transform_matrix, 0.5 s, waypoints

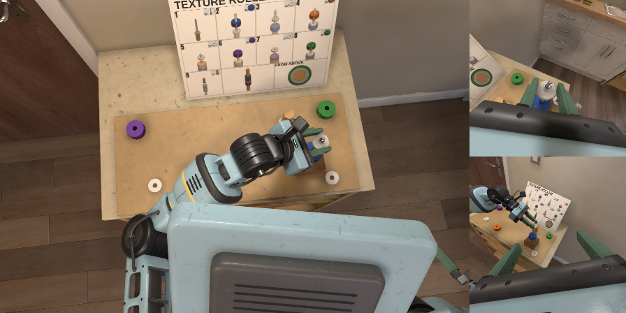R 238 -360 406, 90 15 -42, 33 -85 41, 110. L 474 -257 211, 3 -85 -53, -100 -2 -1, 36. Base. Camera 312 7 1030, 23 -7 -97, -33 -95 0
right matrix: 0.297 0.332 0.896 0.238 0.509 -0.848 0.146 -0.360 0.808 0.413 -0.421 0.406; gripper: 0.110
left matrix: 0.004 -1.000 0.025 0.474 -0.526 -0.024 -0.850 -0.257 0.850 -0.010 -0.526 0.211; gripper: 0.036
base: 0.000 0.000 0.000

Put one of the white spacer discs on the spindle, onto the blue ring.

right matrix: 0.297 0.332 0.895 0.238 0.509 -0.848 0.145 -0.360 0.808 0.413 -0.421 0.406
left matrix: 0.005 -1.000 0.024 0.474 -0.525 -0.023 -0.851 -0.257 0.851 -0.008 -0.525 0.136; gripper: 0.000
